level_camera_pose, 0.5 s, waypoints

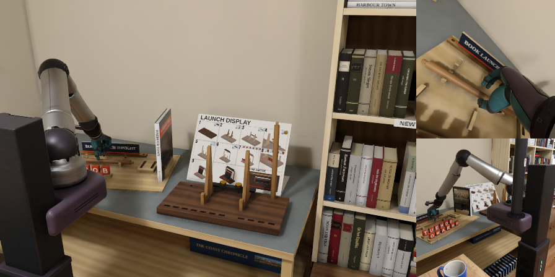R -519 743 1742, 0 100 0, 14 1 99, 32, tips 15 23 124, 24 70 125, 7 71 125, -10 40 66, -21 39 59. Base. Camera 802, 0 36 93, 100 1 0
R370686685500600500514501599032t500500500i500500500m500500500r500500500l500500500 B500500500

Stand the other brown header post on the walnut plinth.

R370691685500600501514499599021t500506500i500492500m500492500
